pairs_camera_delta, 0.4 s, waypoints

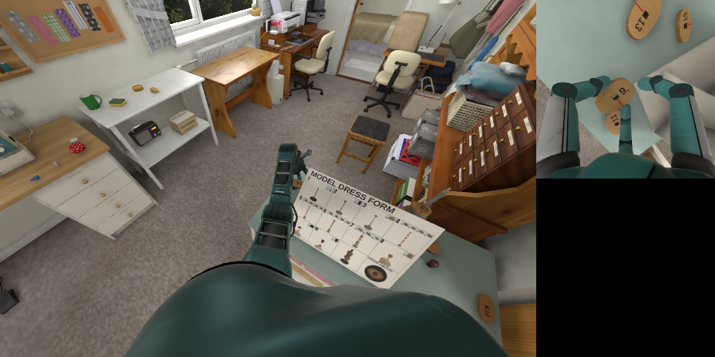R 156 20 851, 37 70 61, 4 65 -76, 49, tips 0 -34 152, 25 15 151, -30 17 152. Base. Head -24 52. Camera 1532, 0 -61 -79

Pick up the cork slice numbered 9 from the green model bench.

position x=-98 y=-78 z=-74 rotation rx=+5.2 ry=-13.3 rz=-8.8 grip=-14 thumb thumb_x=+0 thumb_y=+4 thumb_z=-1 index index_x=+0 index_y=+0 index_z=+0 middle middle_x=+5 middle_y=-3 middle_z=-1 | base forward=+0 left=+0 turn_left=+0.0
